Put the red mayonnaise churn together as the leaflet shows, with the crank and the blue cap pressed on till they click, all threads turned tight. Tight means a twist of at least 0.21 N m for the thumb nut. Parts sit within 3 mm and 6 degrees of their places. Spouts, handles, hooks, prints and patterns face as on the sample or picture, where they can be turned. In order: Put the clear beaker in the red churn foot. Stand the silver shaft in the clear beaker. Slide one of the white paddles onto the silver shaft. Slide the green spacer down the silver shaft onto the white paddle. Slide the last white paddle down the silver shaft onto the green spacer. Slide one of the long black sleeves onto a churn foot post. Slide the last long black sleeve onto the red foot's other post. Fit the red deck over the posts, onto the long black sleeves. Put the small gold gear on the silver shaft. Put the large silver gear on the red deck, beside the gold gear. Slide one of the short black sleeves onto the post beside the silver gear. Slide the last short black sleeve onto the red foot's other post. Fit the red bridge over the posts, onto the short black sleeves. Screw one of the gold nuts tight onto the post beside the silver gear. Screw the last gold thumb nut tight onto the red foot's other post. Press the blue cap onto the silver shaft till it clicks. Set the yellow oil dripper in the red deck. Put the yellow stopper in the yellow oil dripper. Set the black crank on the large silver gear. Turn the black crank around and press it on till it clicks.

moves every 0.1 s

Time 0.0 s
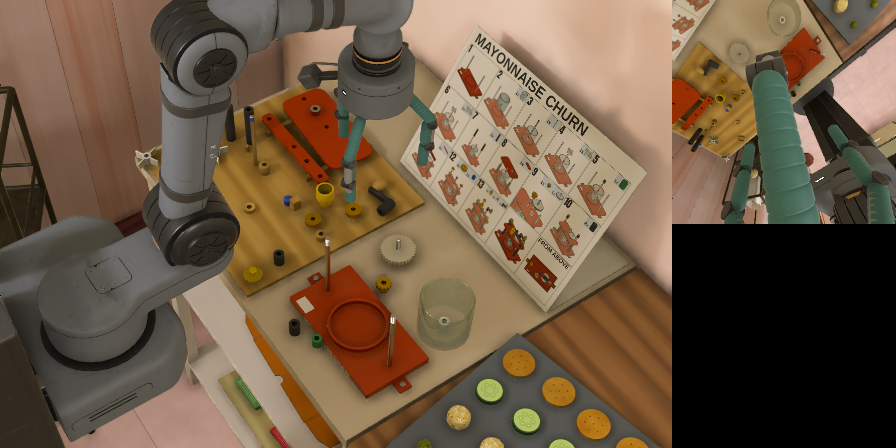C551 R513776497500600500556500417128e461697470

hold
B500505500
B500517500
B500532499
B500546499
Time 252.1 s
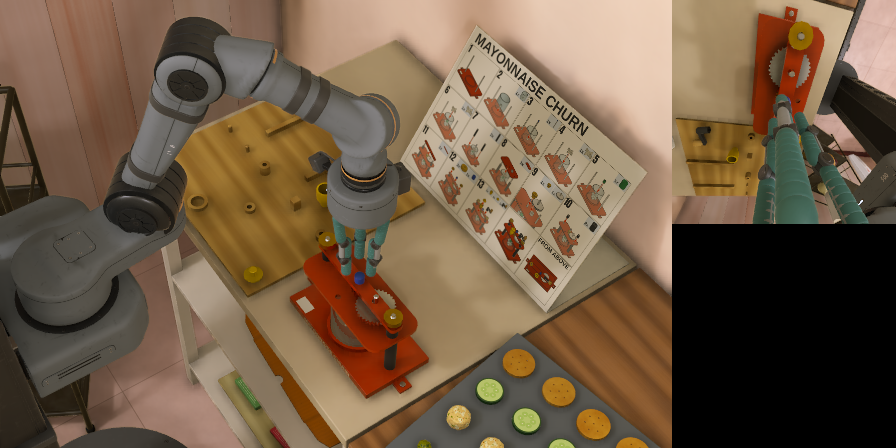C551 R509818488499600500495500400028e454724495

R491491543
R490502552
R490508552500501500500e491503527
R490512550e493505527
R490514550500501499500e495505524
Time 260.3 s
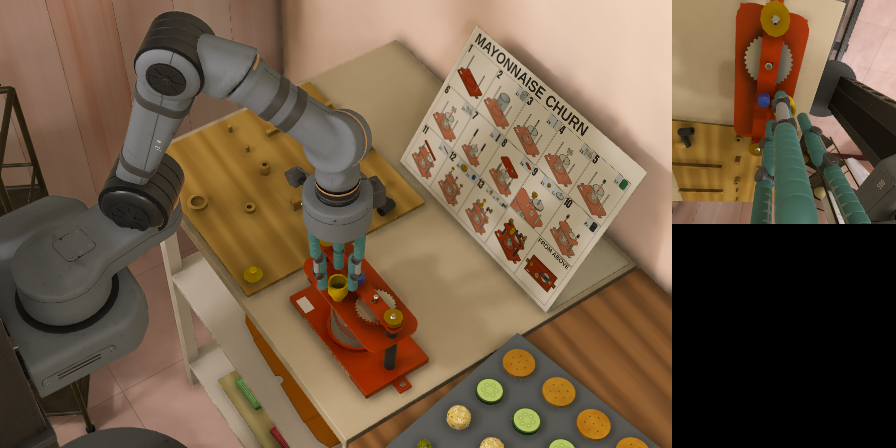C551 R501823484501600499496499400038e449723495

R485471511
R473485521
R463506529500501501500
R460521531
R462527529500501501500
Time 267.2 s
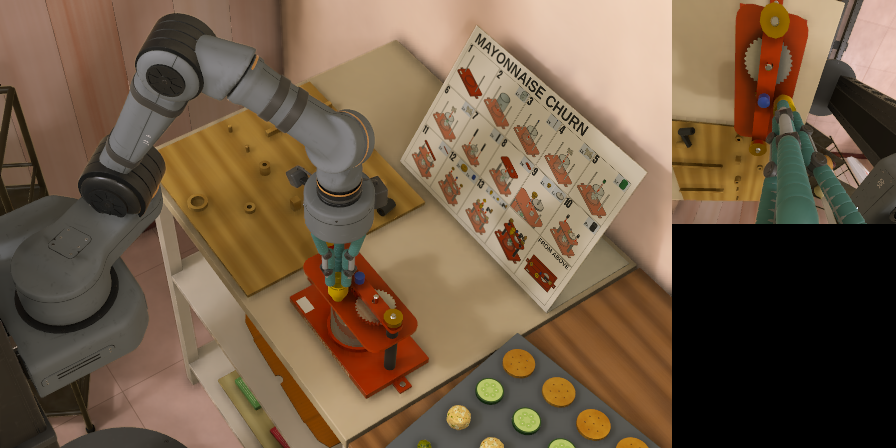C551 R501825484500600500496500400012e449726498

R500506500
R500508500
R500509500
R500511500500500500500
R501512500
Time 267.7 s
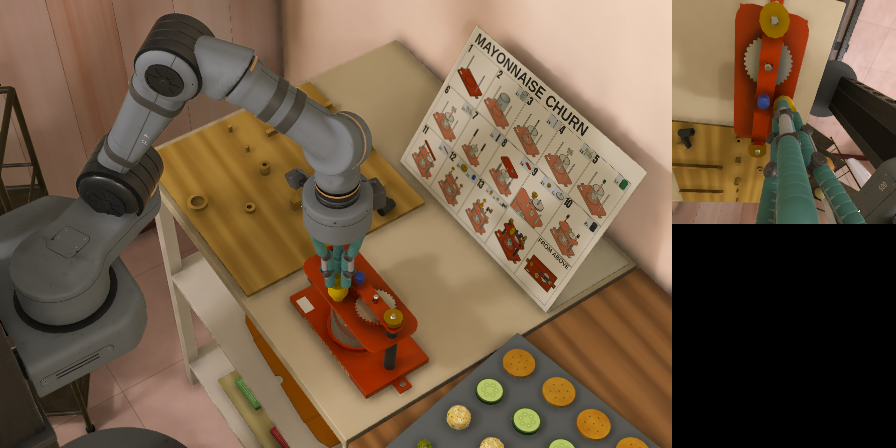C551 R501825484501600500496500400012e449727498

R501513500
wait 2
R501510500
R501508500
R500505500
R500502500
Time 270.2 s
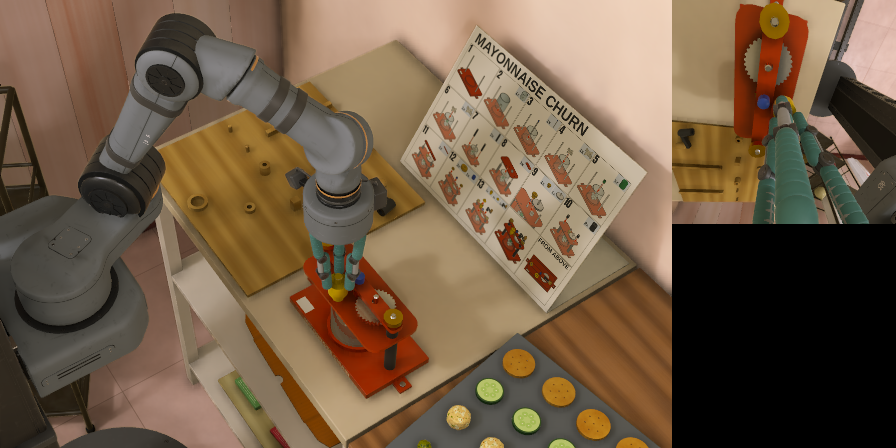C551 R501825484500600500496500400027e449726498

hold
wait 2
R500495500500500500511
R501487502
R505478511
R508476523500501500500
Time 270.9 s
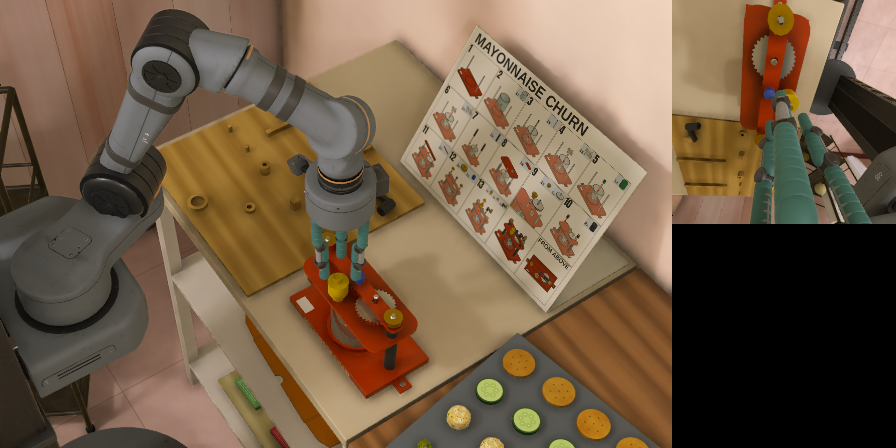C551 R503818487501600500495500400039e448725499

R513486536500506501500
R516499545500511501500e511510518
R517508549500517500500
R517512551499520500500
R518515550500520500500
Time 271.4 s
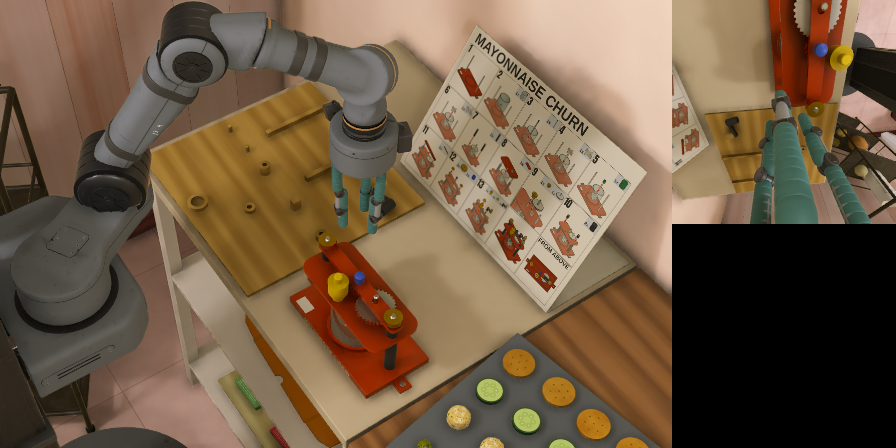C551 R511819512499600498469498405039e453730509

R519517550500518500500
R518519549500518499500
R517521549500518499500
R516524547500520499500
R516528543500519499500
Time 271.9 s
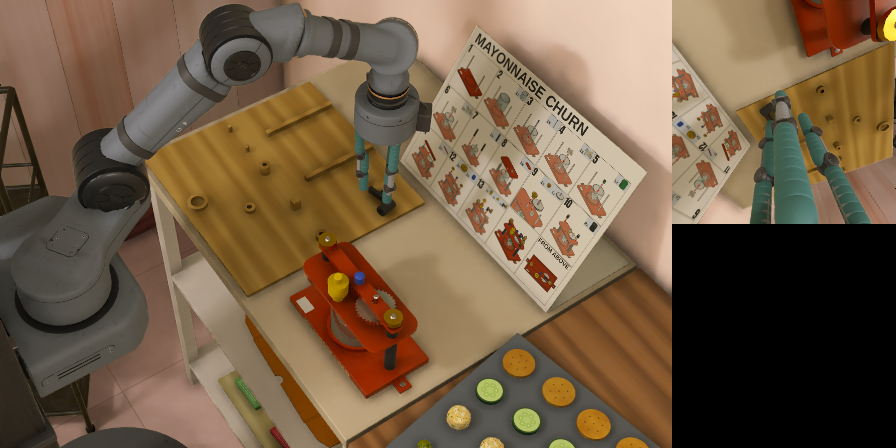C551 R520831538498600497438496421039e465742522

R515533539501512499500
R513536534
R510535524
R507532514
R504523505
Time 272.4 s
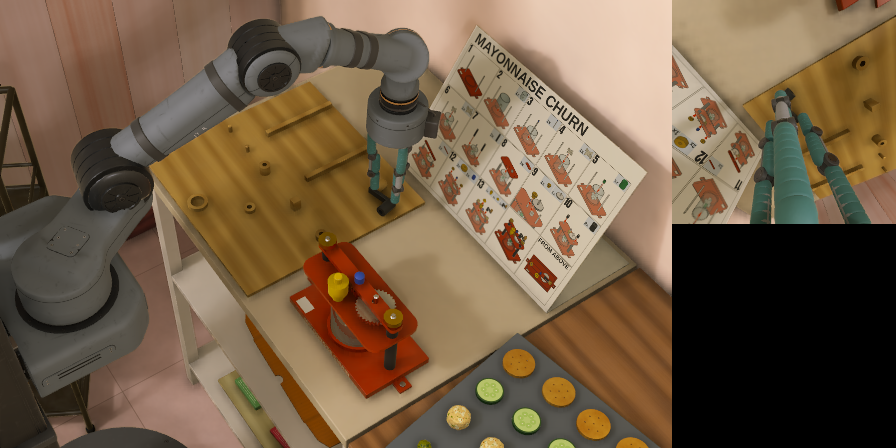C551 R525849551498600497433497426039e473756532

R501514502
R501506500
hold
hold
R500500499
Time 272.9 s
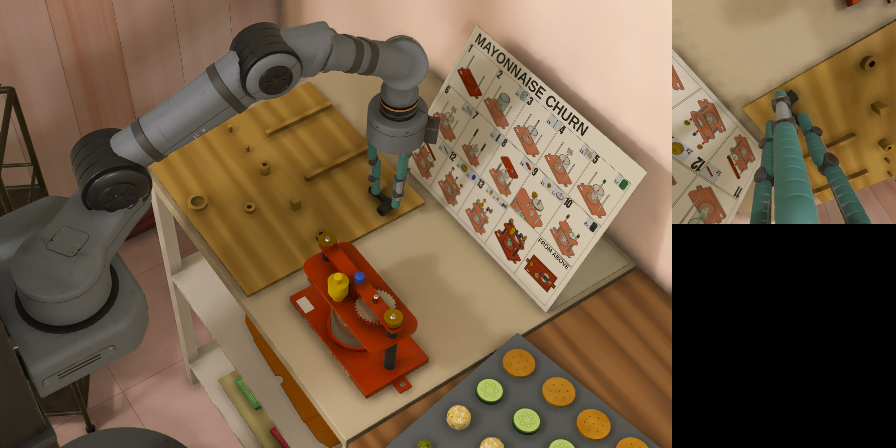C551 R525851551499600498433498426039e474758532

hold
hold
hold
R500505500
R500511500
R500517500
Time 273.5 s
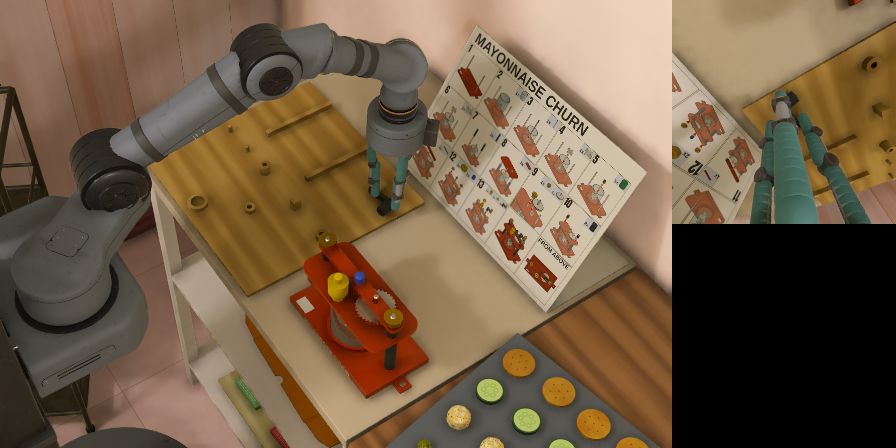C551 R525852551499600498433498426039e474759533

R500519500e502514503
R500515500
R499509500
R499505499
R500502500
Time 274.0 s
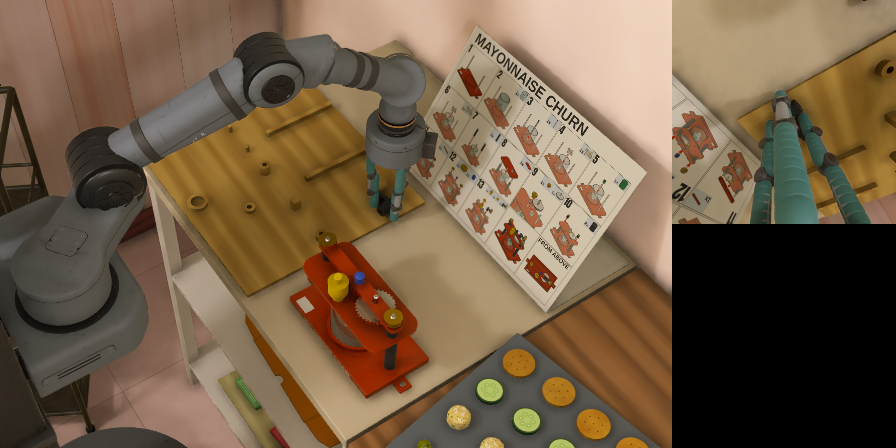C551 R525860551499600498433498426039e475763533

hold
hold
R500500500500500500482
hold
hold
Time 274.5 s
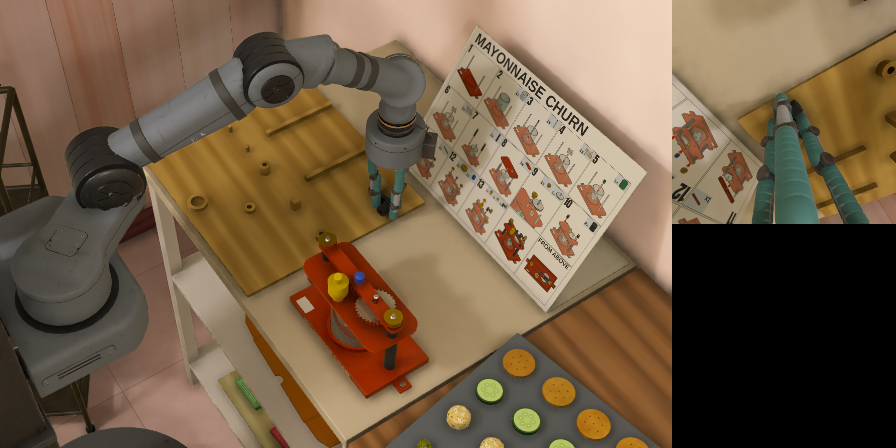C551 R525860551499600498433498426028e475763533

hold
hold
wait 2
R501500500500500500507
hold
R500500500
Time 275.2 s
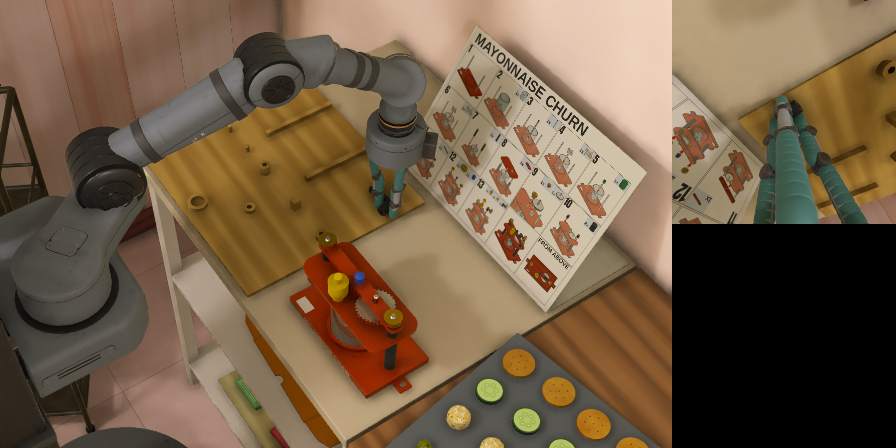C551 R525860551499600498433498426024e475763533

hold
hold
hold
R500494500500500500490
R500486498
R498476489
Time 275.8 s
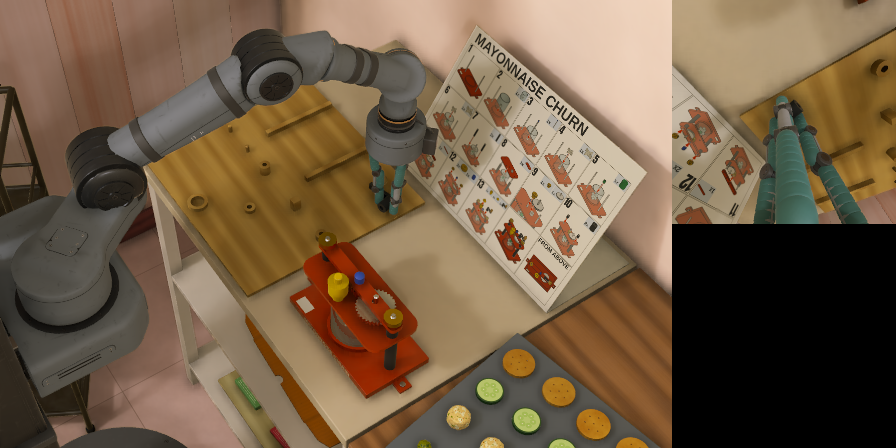C551 R525856551499600498433498426023e474761533

R496470479
R494470470501500498500
R494473465503501495500
R495479470508502488500
R497484477513503482500
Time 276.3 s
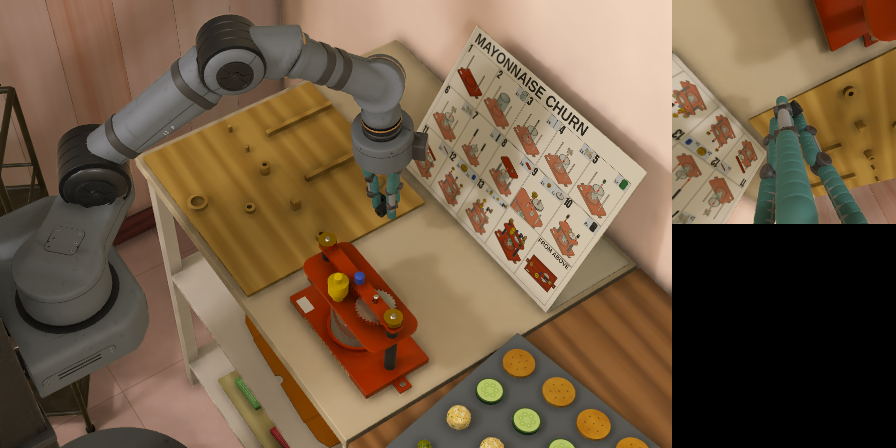C551 R523842536513599508433514428023e463746522

R497485478515504479500
R498483475516504479500
R498482470515504480500
R498482467514504481500
R496481465514504482500
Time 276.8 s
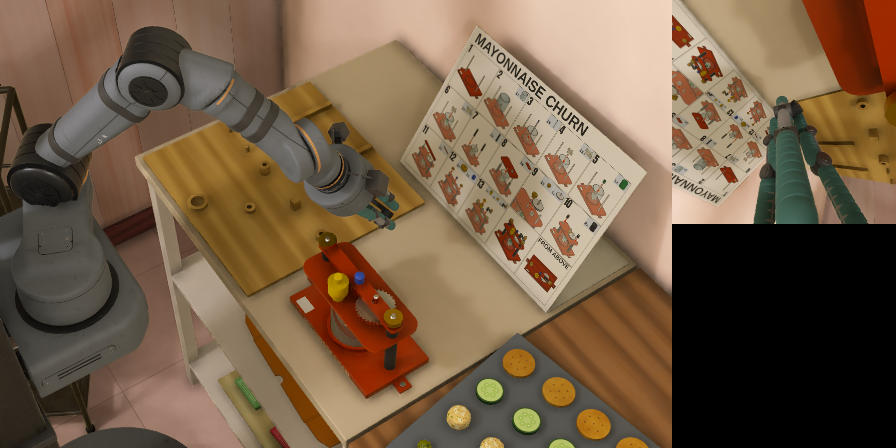C551 R521833521548582532442557442023e439738506

R496479461515503481500e471504462
R496477458517503480500e482503460
R498477457518503479500e495503460
R497478461518502478500e511505460
R498480465518502478500e521514457
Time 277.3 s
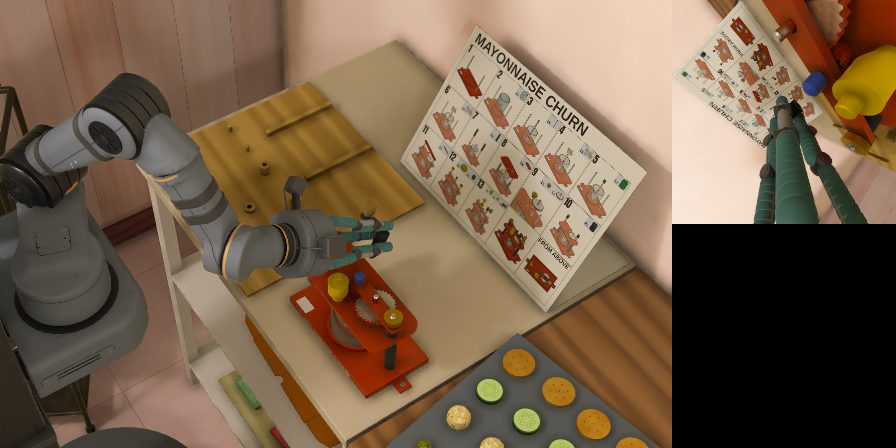C551 R517822500574545549467589468023e432740485

R499483469519501478500e525524452
R498485473520500478500e525536449
R496487472519500480500e518541452
R495490468514500486500e511533459
R494494466508500491500e507522465
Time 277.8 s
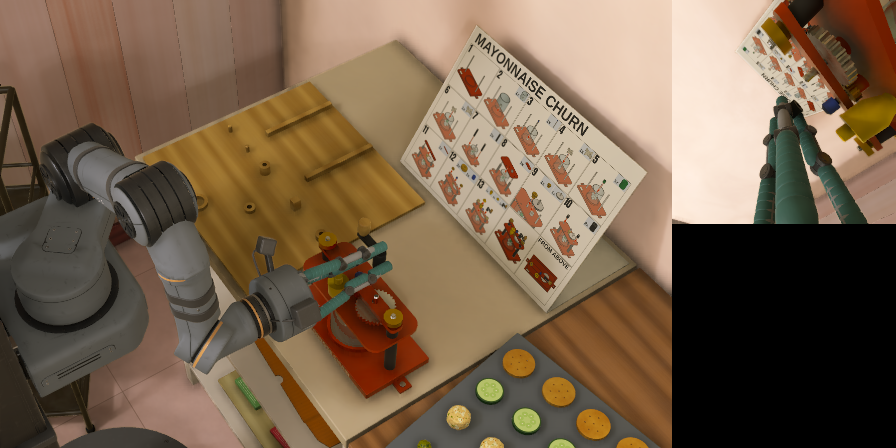C551 R515815484583504555497600497023e442756462

R495503469504500496500e506516469
R496509476e505512475
R498511487e505511483
R499509496e503507492
R500505500e502503497
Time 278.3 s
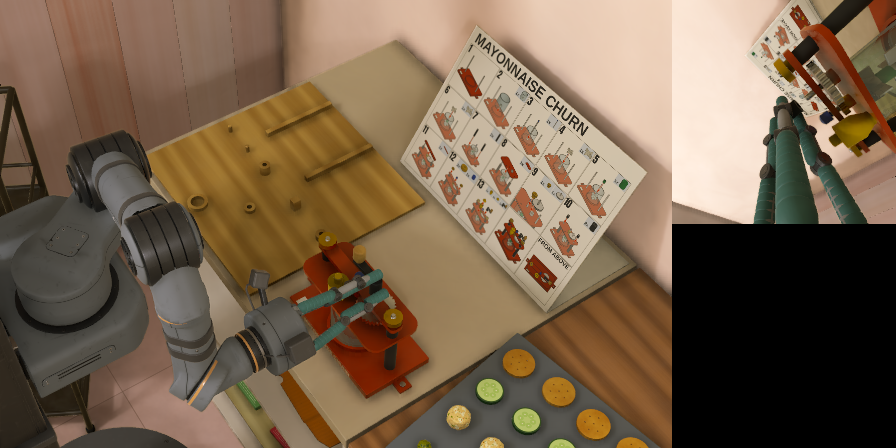C551 R514819476583501555500600499023e445762450

hold
hold
hold
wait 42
R501501501501500499500
R501502502e505504495
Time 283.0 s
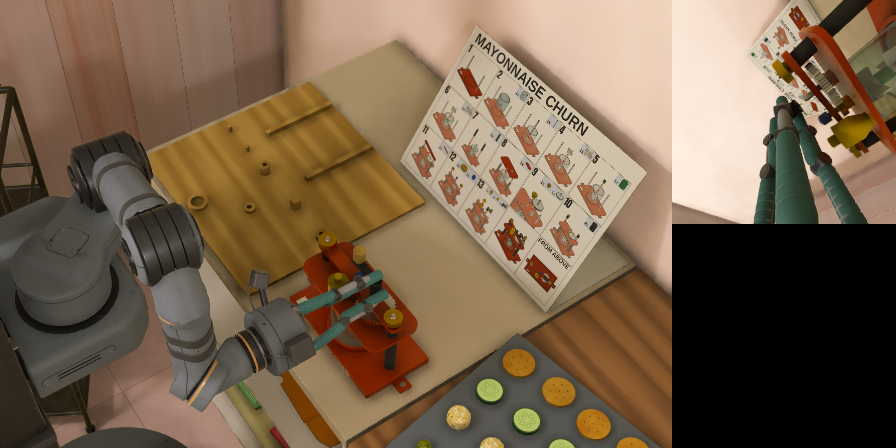C551 R514820476583500555500600500023e445763450

R501503501e505504494
R501503500e504501495
R500503500e503503496
R500505500e503505495
R500506500e504505493
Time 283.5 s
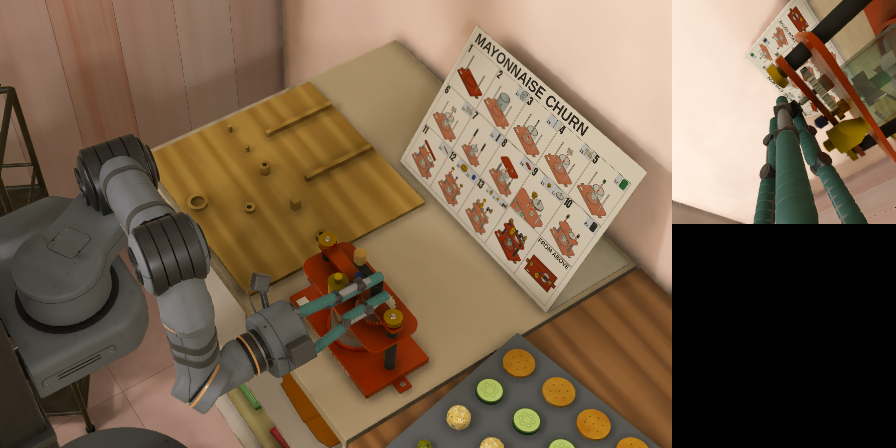C551 R514821476583500555501600500023e447764447

R500506500e504506493
R500506500500500500500e504504493
R500505500e504504493
R500504500
hold
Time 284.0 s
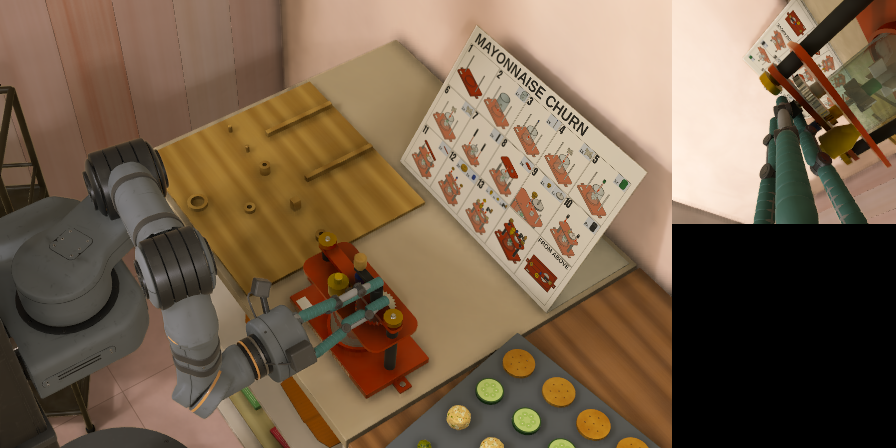C551 R515824476583499555501600500023e449767444

hold
hold
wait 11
R500500500500500500510
R500500500500500500508
hold
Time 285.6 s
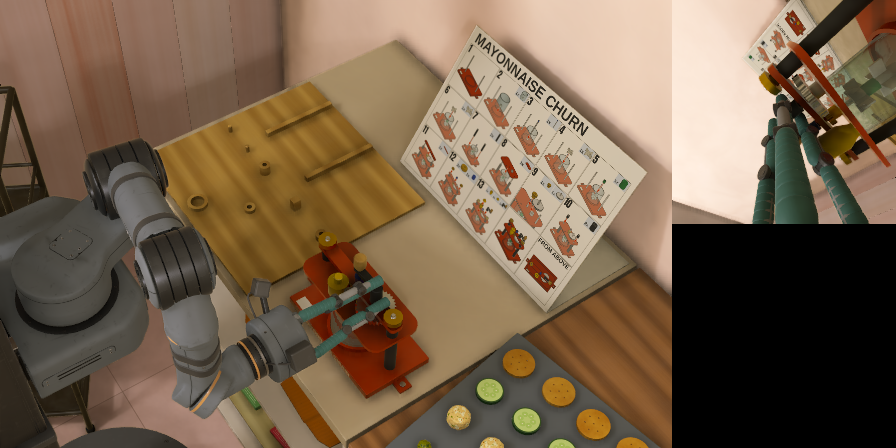C551 R514824476583499555501600500031e449767444

hold
hold
hold
R495500496
R489500493
R483500489
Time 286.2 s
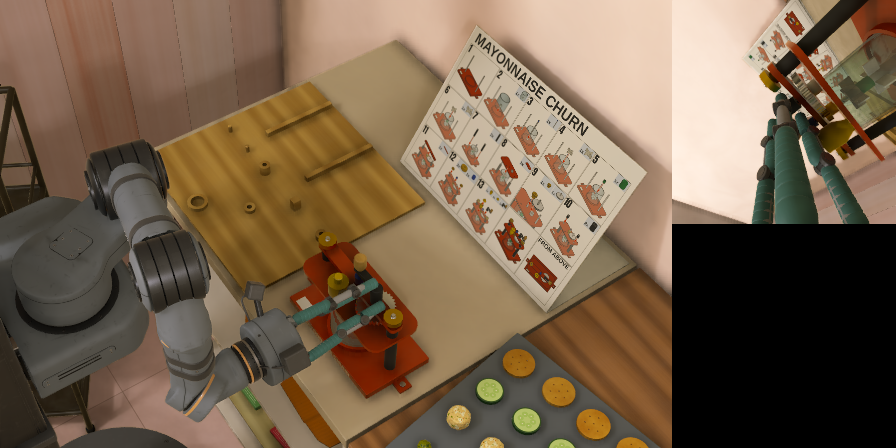C551 R511824475583499555501600500031e447767443

R481499488500500501500e490495475
R485495490502500508500
R491491492504500515500e493464497
R492488496504501520500
R494485497504502523500
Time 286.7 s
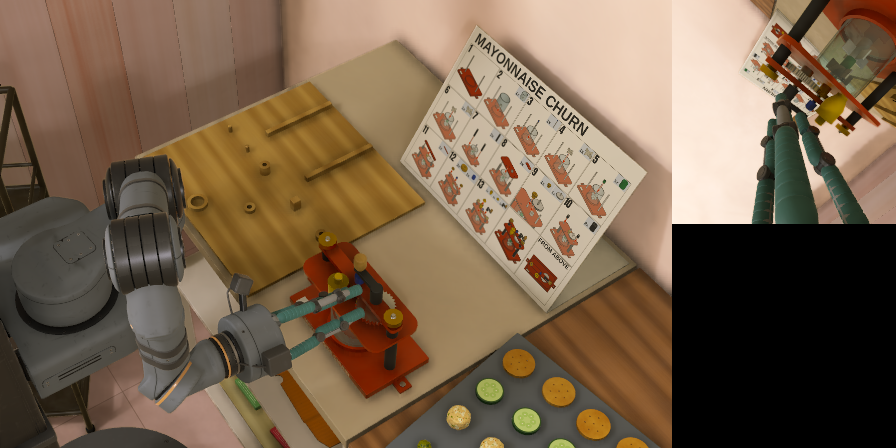C551 R505820470583517554477597505031e442753439

R494484496505503525500
R495485496505504525500
R496486497505506524500
R497487499505507524500
R498490500504508524500
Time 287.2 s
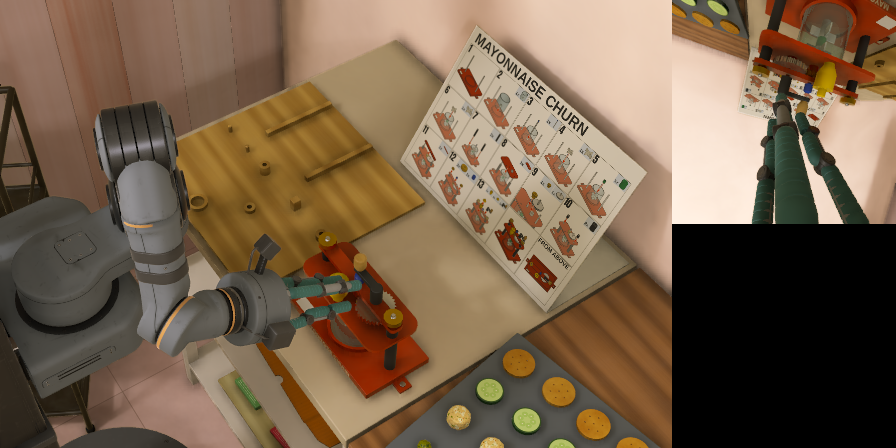C551 R502813468572550548437576516031e440729463

R499492499503510524500
R501493500503511523500
R502495502503512523500
R503497503502513522500
R505498503500514522500
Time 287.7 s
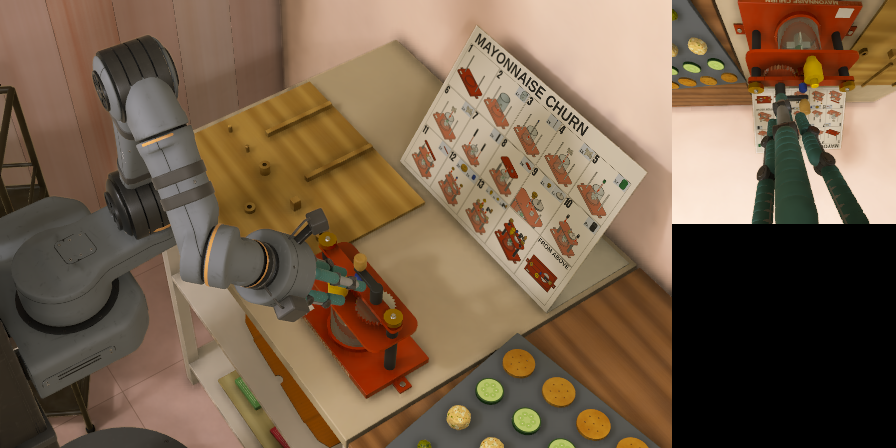C551 R503810469554576536416543534031e438722484

R506500504499515522500
R508501505499516521500
R509503506498517520500
R511505507497517519500
R512507508496518518500
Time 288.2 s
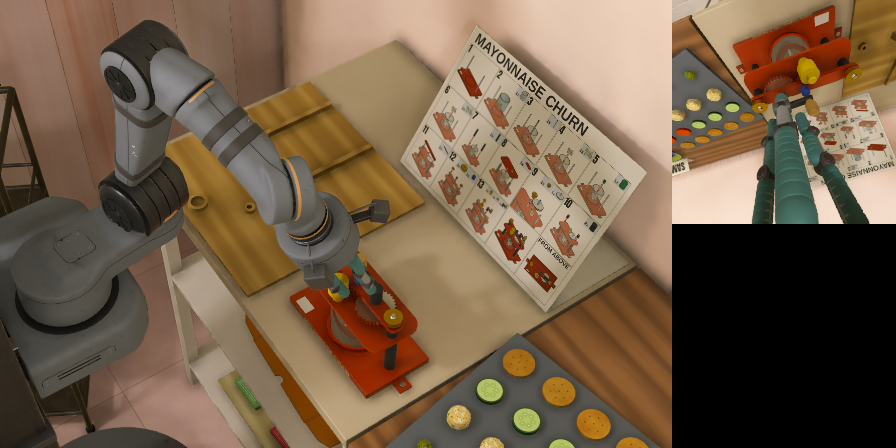C551 R508812471529594519419513557031e440722490

R513508508495518518500
R513508509494518517500
R512507508493517515500
R510506507494515512500
R508505505495512509500
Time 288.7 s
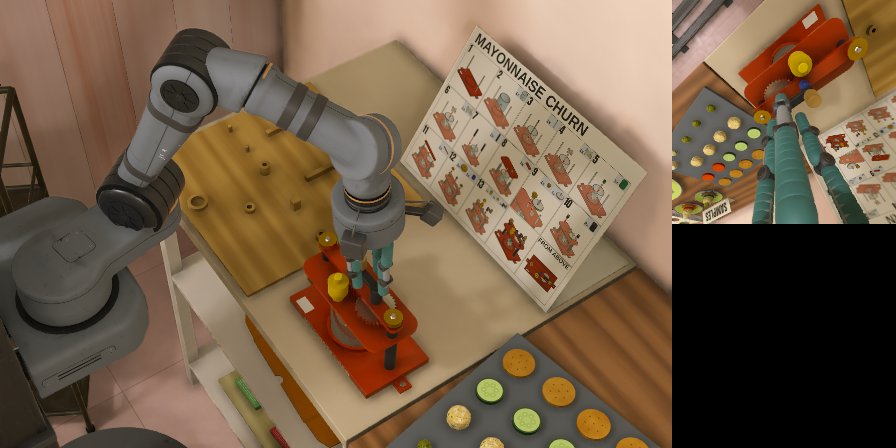C551 R515815476505600503438501578031e455726491

R505503502496508506500
R503502501498505504500
hold
hold
hold
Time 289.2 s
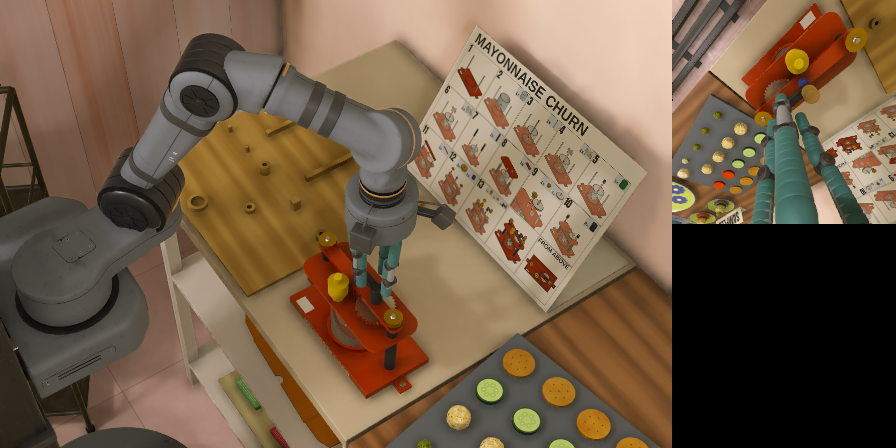C551 R516816476500600500443500582031e460729491

hold
hold
R500504501499499500505
R500508501499497500500
R500512500500497500500
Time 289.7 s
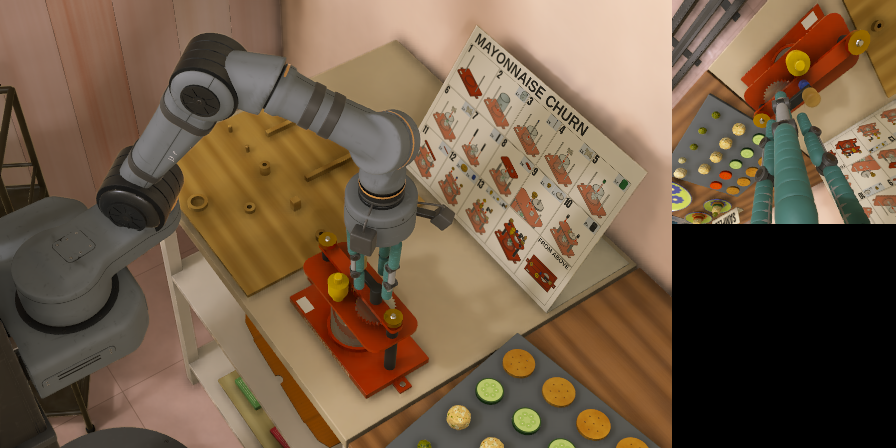C551 R516818477500600499441501581036e460729492

R501514499
R500512499
R500508500
R500504501
hold
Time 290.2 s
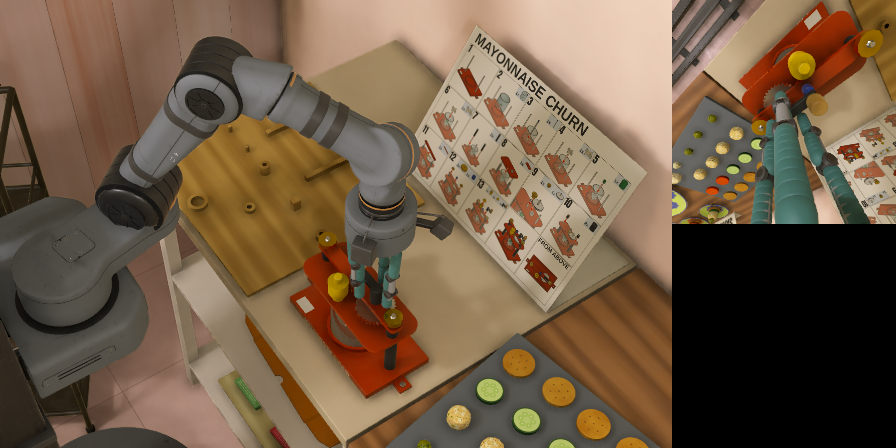C551 R516823476500600500440500580036e462730492

hold
hold
R500500500500499500473
hold
hold
hold
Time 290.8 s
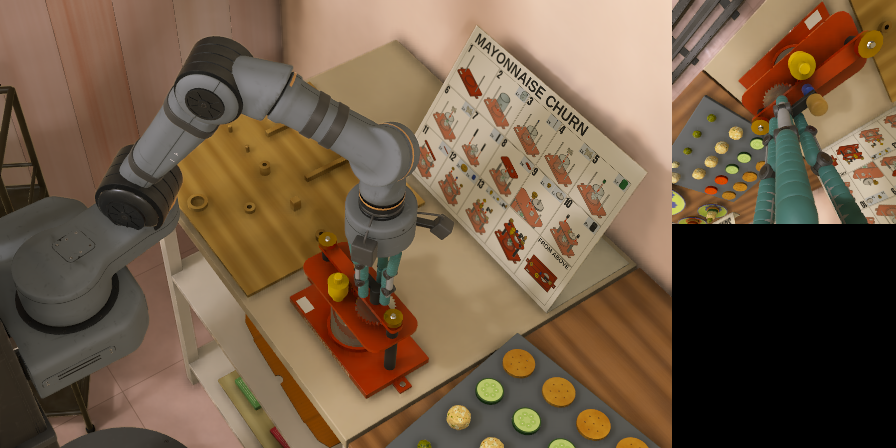C551 R516823476500600500440500580021e462730492

hold
hold
hold
hold
hold
hold
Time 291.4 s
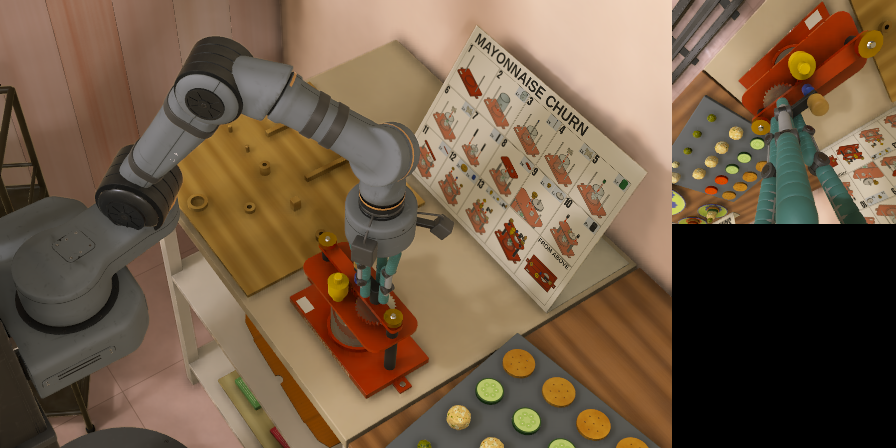C551 R516823476500600500440500580018e462730492

R500500500500486500500
R500500500500471500500
R500499499500460500500
R500500499500454500500
R500500500500451500500
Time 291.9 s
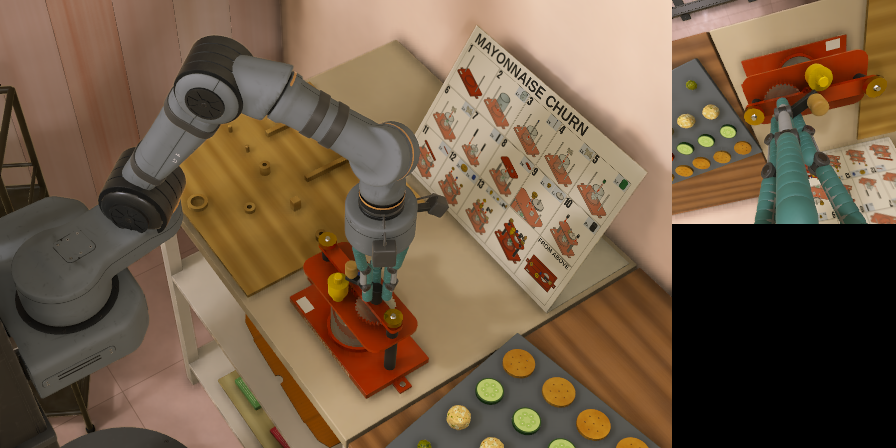C551 R516823476500600499407500536018e462729491

R500500500500451500500
R500500500500451500500
R500500500500451500500
R500500500501451500500
R500500500501450500500
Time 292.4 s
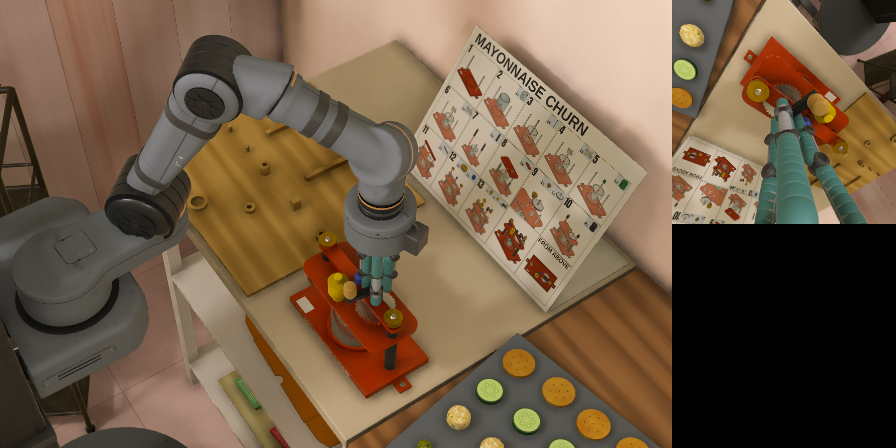C551 R516823476500600499410500456018e461728489

R500500500500450500500
R500500500500451500500
R500500500500451501500
R500500500500451501500
R500500500500451500500
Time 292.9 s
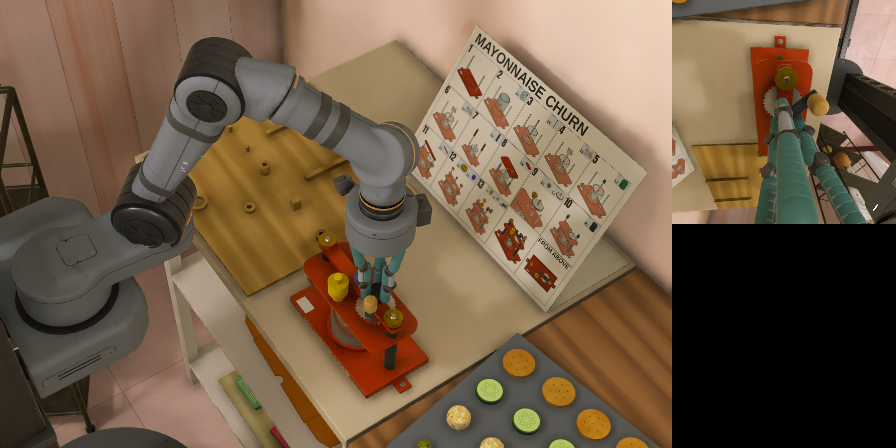C551 R516823476500600500490500401018e462727487

R500500500500452500500
R500500500500457500500
R501500500500465500500
R501500500500479500500
R500500500
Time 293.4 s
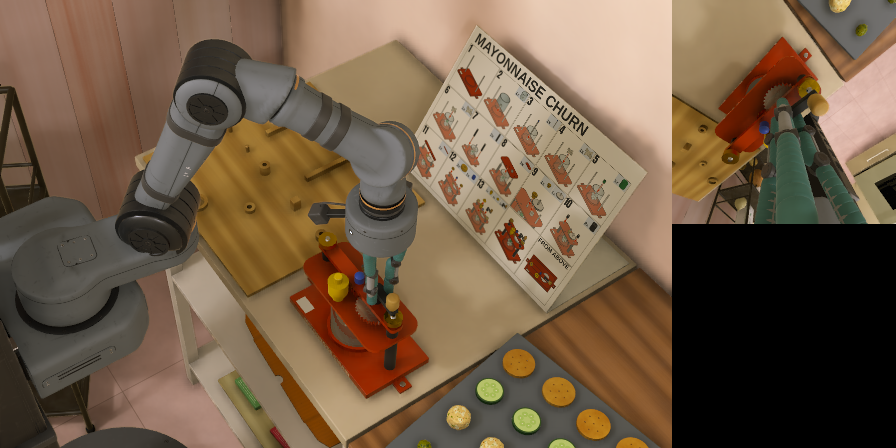C551 R516823476500600499556499417018e462726485

R500500500500499500500
hold
hold
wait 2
R500500500500497500500
R500500500500495500500e501500503
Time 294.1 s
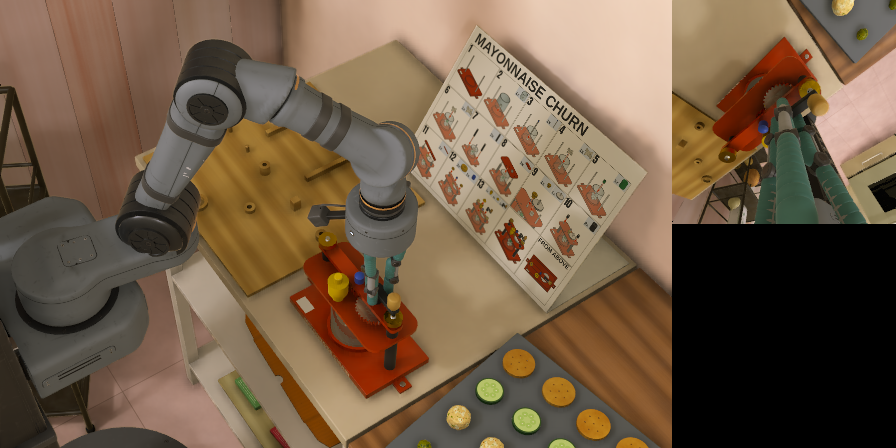C551 R516823476500600499559500419018e462726485

hold
R500500501500499500500
hold
hold
R500502500
R500504500
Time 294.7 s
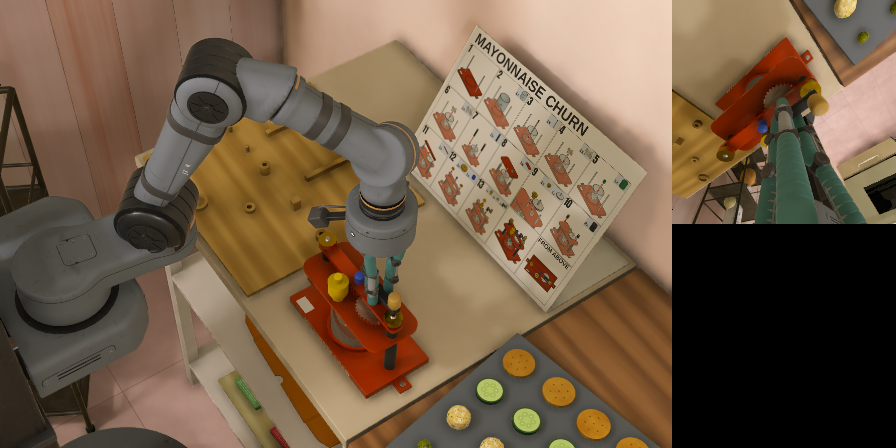C551 R516823476500600499560500420018e462726486

R500507500
R500509500
R501511500
R501512500
R501513500
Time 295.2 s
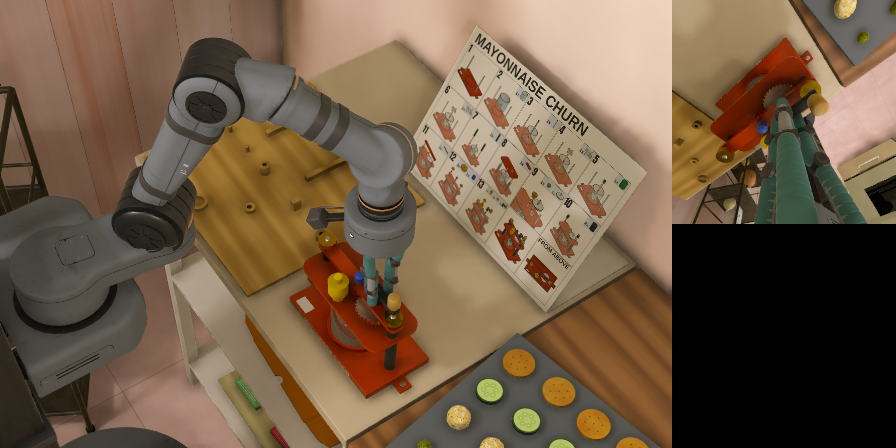C551 R516823476501600499560499420018e463726486

hold
hold
R501510500
R501508500
R501505500
R500502500
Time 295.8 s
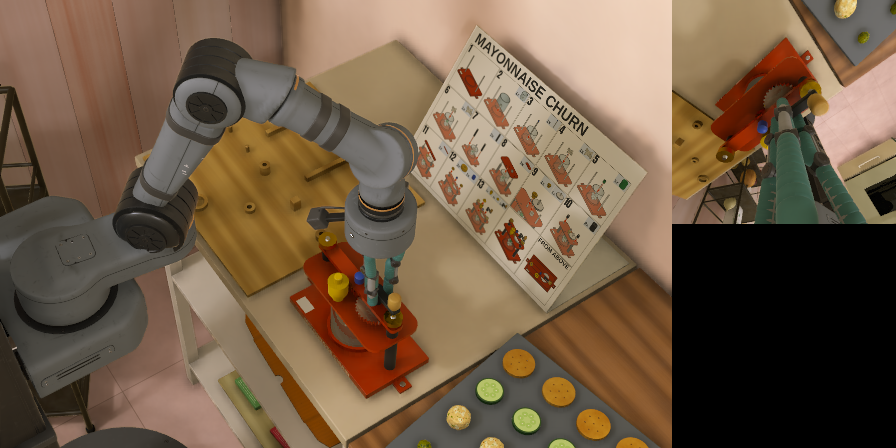C551 R516823476500600500560500420018e462726486

R500499500
R500497500
hold
hold
hold
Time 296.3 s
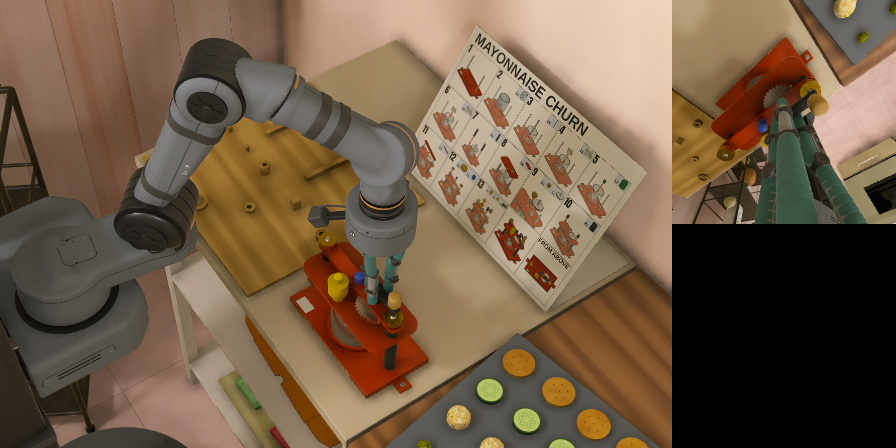C551 R516823476500600500560500420018e462726486

hold
hold
R500501500
R500503500
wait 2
R500500500500500500514
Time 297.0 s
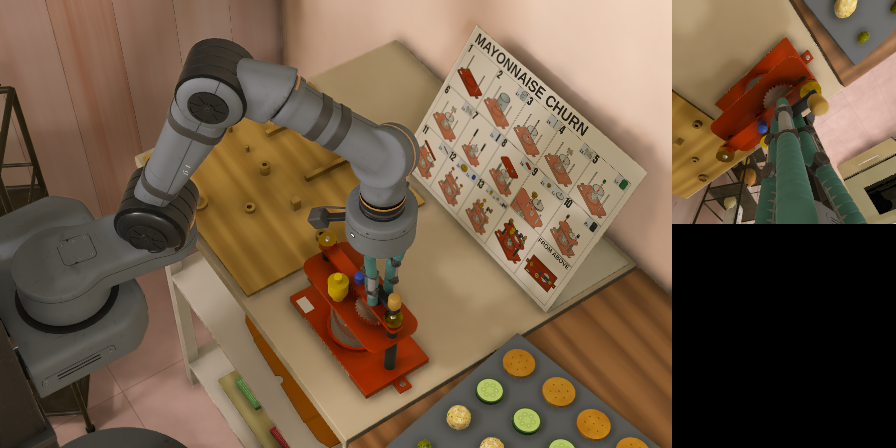C551 R516823476500600500560500420018e462726486

hold
hold
hold
hold
hold
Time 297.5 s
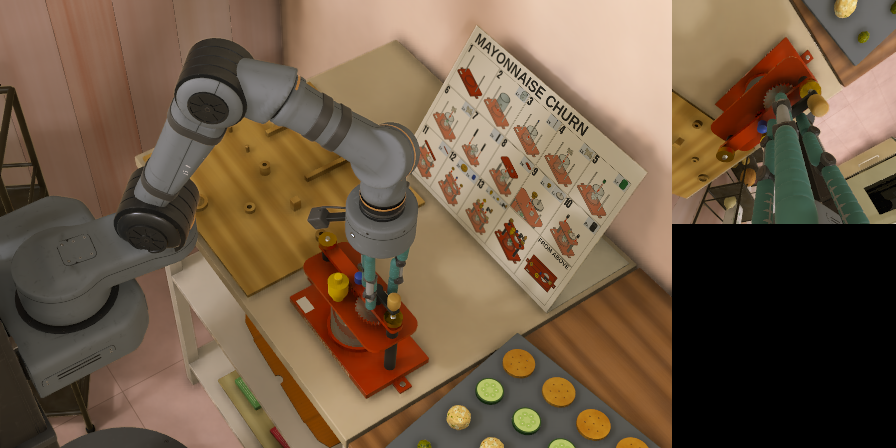C551 R516823476500600500560500420032e462726486

R500495500500500500528
R500488500
R500477500
R500468500
R500461500
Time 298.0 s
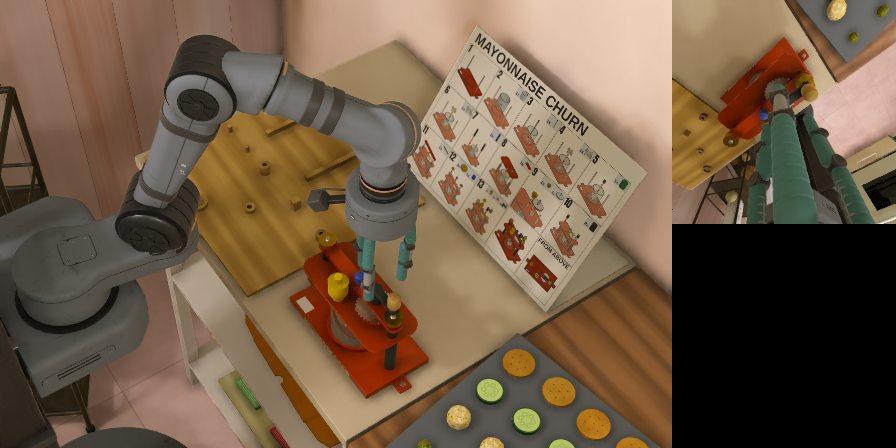C551 R516812476500600499560499420060e459724485

R500460500
R500465501
R500473500
R500481500
R500489500
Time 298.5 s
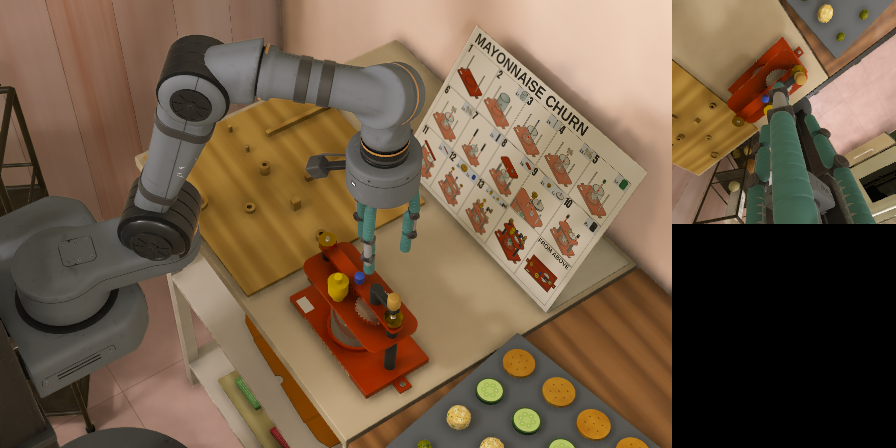C551 R516796476500600499560499420060e457723484

R500496500
hold
R500500500
hold
hold
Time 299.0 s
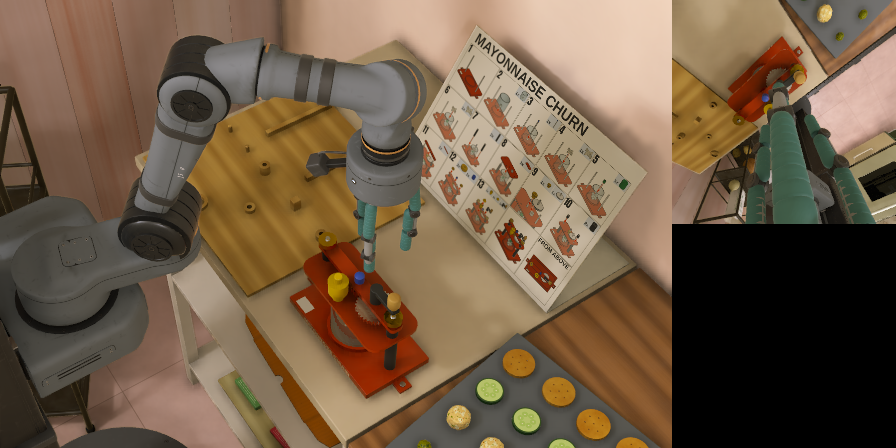C551 R516796476500600499560500420060e457723484

hold
hold
hold
hold
hold
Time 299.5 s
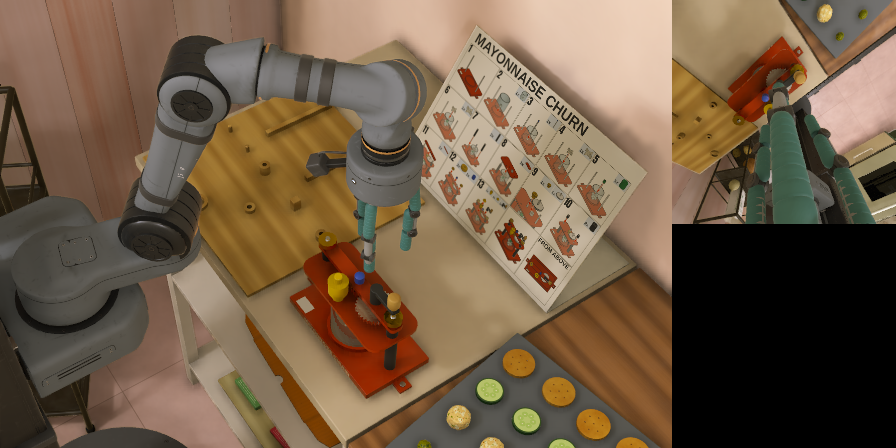C551 R516796476500600499560500420060e457723484

done
